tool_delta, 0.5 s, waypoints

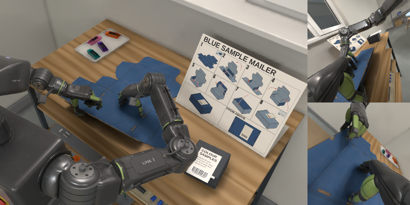R -94 982 880, 0 100 1, -81 -1 59, 81, tips 15 -1 125, 21 95 125, 1 96 125, -12 95 122, -27 96 107. L -241 945 826, 37 91 -16, -93 37 -4, 32, tips 18 -14 108, 16 -79 107, 6 -43 74, -10 -40 66, -21 -39 59. Base. Camera 999, 0 73 68, 100 0 0

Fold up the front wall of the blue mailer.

R503499508502502499474t501521500i500488501m503494500r500501500l500501500 L435465519499504509498t496497498i500500500m500500501r500500499l500500499 B500500500
